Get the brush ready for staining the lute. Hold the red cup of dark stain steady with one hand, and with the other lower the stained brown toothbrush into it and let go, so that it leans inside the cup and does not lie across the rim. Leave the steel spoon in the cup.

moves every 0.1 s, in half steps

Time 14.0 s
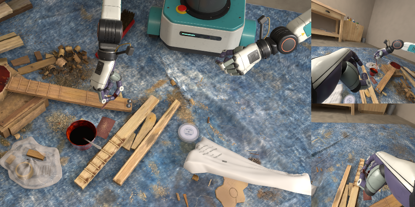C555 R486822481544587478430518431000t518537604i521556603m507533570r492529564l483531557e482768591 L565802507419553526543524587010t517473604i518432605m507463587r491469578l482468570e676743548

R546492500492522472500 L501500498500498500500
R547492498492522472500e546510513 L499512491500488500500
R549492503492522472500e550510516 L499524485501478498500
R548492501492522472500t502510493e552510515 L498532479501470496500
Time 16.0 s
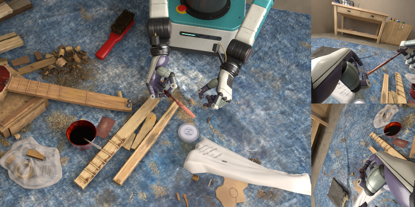C555 R528815478561528426432567470000t519537604i521556603m507533570r492529564l483531557e518771602 L555832485426560469476520595010t518473604i518432605m507463587r491469578l482468570e619771585

Rt503510493 L500500500
L498500499
L490508493501500498500
L481516488499502496500
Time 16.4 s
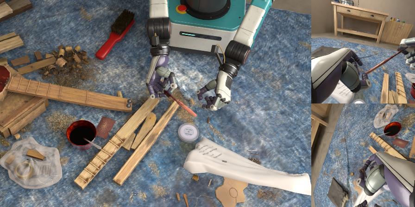C555 R528815478561528426432567470000t520537604i521556603m507533570r492529564l483531557e518771602 L553834484427560469476520595010t518473604i518432605m507463587r491469578l482468570e618771584

L475518486
L475518486499500497500
L478518489
L482516492
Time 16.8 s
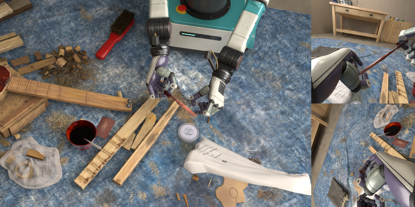C555 R528815478561528426432567470000t520537604i521556603m507533570r492529564l483531557e518771602 L548838481427561469477521595010t518473604i518432605m507463587r491469578l482468570e612773580

L482516492
L483514493
L490508497
hold
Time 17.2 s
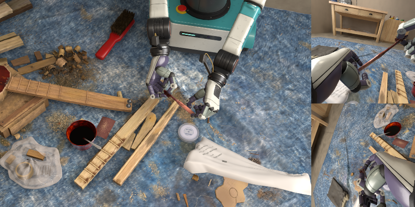C555 R528815478561528426432567470000t520537604i521556603m507533570r492529564l483531557e518771602 L546841480427561469477521595010t518473604i518432605m507463587r491469578l482468570e608774577

hold
L500498500t500498500i500501500
Lt500495500i500505500
hold
Li501505499
Li501505499
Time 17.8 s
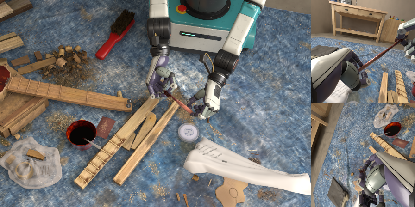C555 R528815478561528426432567470000t520537604i521556603m507533570r492529564l483531557e518771602 L546841480427561469477521595004t518468604i518436605m507463587r491469578l482468570e608774577

Lt500499500i501505499
Lt500498500i501505499
Lt500497500i501505499
Lt500496500i500504499
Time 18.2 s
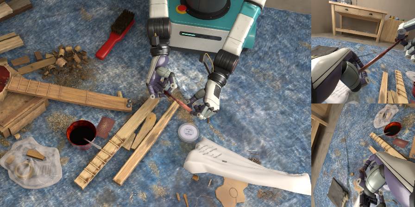C555 R528815478561528426432567470000t520537604i521556603m507533570r492529564l483531557e518771602 L546841480427561469477521595000t518466604i519442604m507463587r491469578l482468570e608774577

Lt500496500i500504499
Lt500496500i500504499
Lt500500499i500501499
Lt501498498i501503498m500501498r500501498l501500499
Lt501496496i501505496m500502496r501501496l502501496
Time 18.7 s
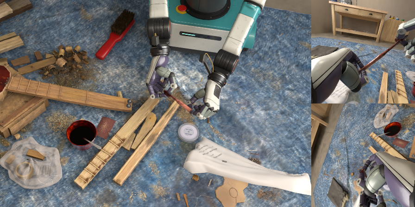C555 R528815478561528426432567470000t520537604i521556603m507533570r492529564l483531557e518771602 L546841480427561469477521595000t518464604i519445603m507463586r491469578l482468570e608774577

Lt501495497m500502496
Lt500494497i501507496m500502496r500501496l502501496
Lm500502496r500501496l502501496
Lm500502496r500501496
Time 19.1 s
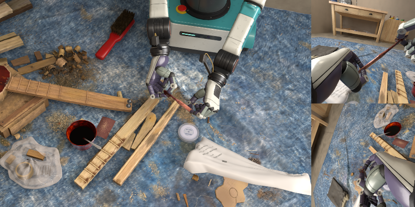C555 R528815478561528426432567470000t520537604i521556603m507533570r492529564l483531557e518771602 L546841480427561469477521595000t518462603i519445603m507466581r492470574l483469565e608774577

Lm500501496r500501496l501501496
Rt501508496i500492495r500500499 Lm500501496r500501496
Rt500503499i500497499 Lm500501496r500501496l500500497
Rt500499500i500501500r499500500 Lm500501496r500501496
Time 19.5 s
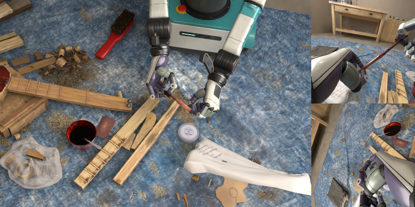C555 R528815478561528426432567470000t520537604i521557604m507533570r492529564l483531557e518771602 L546841480427561469477521595000t518462604i519445603m507468576r492472569l484470560e608774577

Rr499500500 Lm500501496r500501496l500499498
Rr500500499
Rt500499500i500501500r500500499 Lm500500497r500500497l500499498
Rt500496500i500502501
Rt499492501i499508501m500500505r500500503l500500503
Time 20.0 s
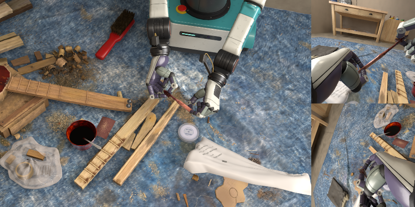C555 R528815478561528426432567470000t520533604i521560604m507533570r492529565l483530557e518771602 L546841480427561469477521595000t518462604i519445603m507468572r492472566l483469557e608774577

Rt499490500i498511501m500501511r500499505l500500505 Lm500500498r500499497
Rt498494500i498508501m500502511r500502509l500501510
Rt499498499i498503500m500503510l500501506
Rt499501500m500503507r500501504
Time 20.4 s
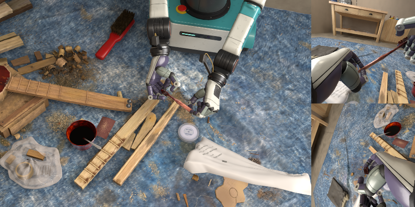C555 R528815478561528426432567470011t518526604i519569605m507535583r492530574l482531565e518771602 L546841480427561469477521595000t517462604i519445603m507468570r492471564l483469556e608774577

R499498504i499500500r499501503l500501502
R492496512t499501500i499500500r499501504l500501506e479496512
R483492522m500500501e457494522
R472486535l500501502e437488534
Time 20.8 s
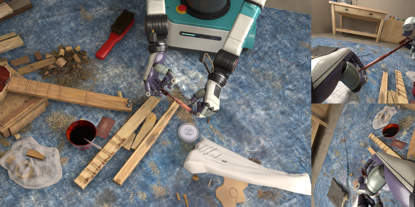C555 R525814482561528426432567470010t517527604i517569605m507536586r491531578l482532570e513770605 L545841480427561469477521595000t517462604i519445603m507468570r492471564l483469556e608774577

R464482545l500501502e427480544
R461482549498500499500m500500501e437472545
R462482547e452472544
R471486537l500500501e468478534
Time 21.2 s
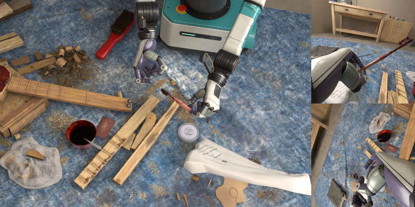C555 R517810492561528426432567470010t517527604i517569605m507536587r491531579l482532570e500764614 L546841480427561469477521595000t517462604i519445603m507468570r492471564l483469556e608774577

R482490524e481484521 L500500500
R491492510e491492510
R497498503e497498503
hold
hold
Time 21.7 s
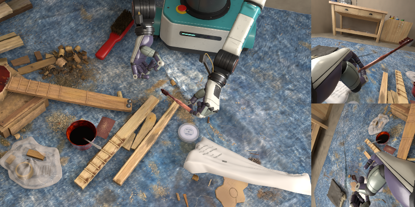C555 R515809494561527425432567470010t517527604i517569605m507536587r491531579l482532570e497762617 L545841480427561469477521595000t517462604i519445603m507468570r492471564l483469556e608774577

Rt500499502i500503502m499501501
Rt501489511i499515504m499508509r500502504l500501502
Rt501469517i498535505m497537526r497522527l498508516
Rt500451509i501550496m497571524r493561536l491536532
Rt497448492i505541493m499579509r497584522l486573520
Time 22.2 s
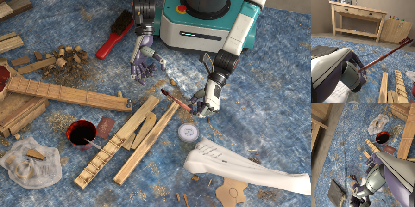C555 R515809494561527425432567469070t518500621i516601611m504569612r488552605l479541587e497762617 L545841480427561469477521595000t517462604i519445603m507468570r492471564l483469556e608774577

Rt496464485i505527489m500561491r498575499l488581492
Ri503514492m501531489r502544487l493556479
Rt499492493m500513493l499524480
Rt500497496r501510493l501508491
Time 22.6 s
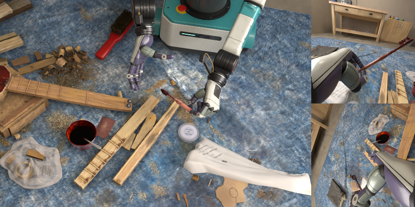C555 R515809494561527425432567469093t514464606i521630599m504630604r487626604l467620582e497762617 L546841480427561469477521595000t517462604i519445603m507468570r492471564l483469556e608774577

Rt500500499i500500501m500501501r500502499l502501498
R488506498503498505500t500500499i500498502m500499501 L497490491494506492500
R470512495505494512500t500503502 L492478479487512483500
R452518491508490520500t500501500m500499501r500501500l500502498 L490470472482516477500
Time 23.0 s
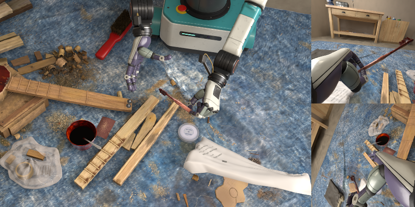C555 R512810494561531427430565469093t515464605i521629600m504630604r487629603l468621580e494762616 L545839478430564469483527595000t517462604i519445603m507468570r492471564l483469556e609774575

R440526489511488525500t500501501r500500501l501500500 L488468471480516477500
R433528487512486529500t500506504i500496503m500497502e431494467 L488466471480518477500
R431530486512486529500t500501501i501498502m500498502l500500501e429490465 L488466471481518475500
R431530486512486529500t500505504i500498502m500498501l500500501 L491468470481518475500
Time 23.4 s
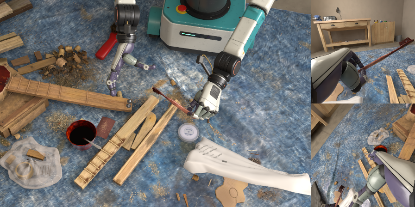C555 R498817491560550437421552467093t515468608i521626603m504628606r487629603l469622580e480761609 L543832471439572468502542591000t517462604i519445603m507468570r492471564l483469556e613775570

R433530487514484530500t500498499m500500501 L489468469480518477500
R433530487514484530500m500501500 L488468471478518476500
R433530487512486529500i500501500m500501500 L488468471478518476500
R433530487512486529500 L489468469480516477500
